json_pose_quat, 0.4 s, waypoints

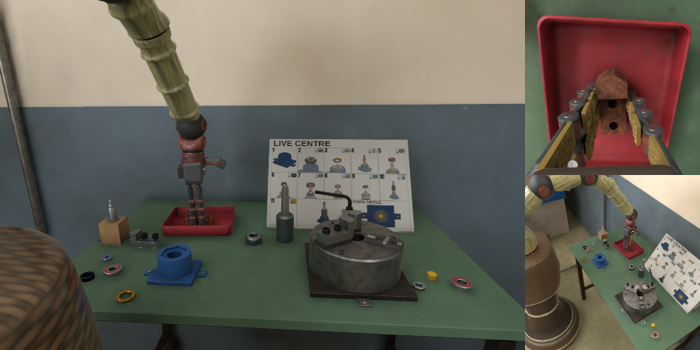R 732 22 784, 0 0 -100, 95 31 0, 31. Base. Camera -81 -373 1168, 93 22 -28, 23 -97 -1
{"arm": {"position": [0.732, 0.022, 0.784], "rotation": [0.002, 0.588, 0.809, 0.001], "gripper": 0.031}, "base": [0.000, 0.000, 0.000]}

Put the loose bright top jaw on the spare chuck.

{"arm": {"position": [0.731, 0.022, 0.782], "gripper": 0.043}}
